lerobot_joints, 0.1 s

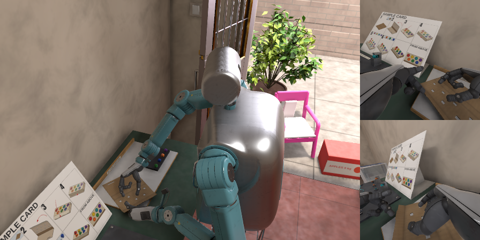R joints 66 26 -108 79 6 4 120, 451 37 43, -31 70 -65, 91 41 0, 29, tips 15 17 124, 15 77 125, 6 44 74. L joints -17 12 -25 113 -36 -30 109, 396 100 40, 51 -64 -57, -78 -63 0, 0, tips 52 -87 90, 16 -54 126, 6 -44 74. Torso joints 319. Base. Camera -14 894 1117, 22 -79 -58, -96 -28 1
{"right_j1.pos": 66.5, "right_j2.pos": 25.6, "right_j3.pos": -107.6, "right_j4.pos": 79.3, "right_j5.pos": 6.0, "right_j6.pos": 3.6, "right_j7.pos": 119.8, "right_grip.pos": 30, "right_thumb_x.pos": 14.9, "right_thumb_y.pos": 16.5, "right_thumb_z.pos": 124.2, "right_index_x.pos": 14.6, "right_index_y.pos": 76.9, "right_index_z.pos": 125.0, "right_middle_x.pos": 6.4, "right_middle_y.pos": 43.6, "right_middle_z.pos": 74.0, "left_j1.pos": -17.3, "left_j2.pos": 12.4, "left_j3.pos": -25.0, "left_j4.pos": 112.9, "left_j5.pos": -36.0, "left_j6.pos": -29.7, "left_j7.pos": 108.8, "left_grip.pos": 0, "left_thumb_x.pos": 51.8, "left_thumb_y.pos": -86.9, "left_thumb_z.pos": 90.4, "left_index_x.pos": 16.0, "left_index_y.pos": -54.4, "left_index_z.pos": 126.0, "left_middle_x.pos": 6.2, "left_middle_y.pos": -43.7, "left_middle_z.pos": 74.3, "t1.pos": 318.6, "forward.pos": 0.0, "left.pos": 0.0, "turn_left.pos": 0.0}

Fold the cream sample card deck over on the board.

{"right_j1.pos": 67.1, "right_j2.pos": 24.8, "right_j3.pos": -108.5, "right_j4.pos": 78.8, "right_j5.pos": 5.9, "right_j6.pos": 3.2, "right_j7.pos": 119.7, "right_grip.pos": 35, "right_thumb_x.pos": 14.9, "right_thumb_y.pos": 11.5, "right_thumb_z.pos": 124.2, "right_index_x.pos": 14.6, "right_index_y.pos": 81.9, "right_index_z.pos": 125.0, "right_middle_x.pos": 6.4, "right_middle_y.pos": 43.6, "right_middle_z.pos": 74.1, "left_j1.pos": -17.3, "left_j2.pos": 12.4, "left_j3.pos": -25.0, "left_j4.pos": 112.9, "left_j5.pos": -35.9, "left_j6.pos": -29.7, "left_j7.pos": 108.8, "left_grip.pos": 0, "left_thumb_x.pos": 30.8, "left_thumb_y.pos": -45.9, "left_thumb_z.pos": 80.4, "left_index_x.pos": 11.8, "left_index_y.pos": -50.3, "left_index_z.pos": 124.4, "left_middle_x.pos": 6.4, "left_middle_y.pos": -43.7, "left_middle_z.pos": 75.1, "t1.pos": 318.6, "forward.pos": 0.0, "left.pos": 0.0, "turn_left.pos": 0.0}
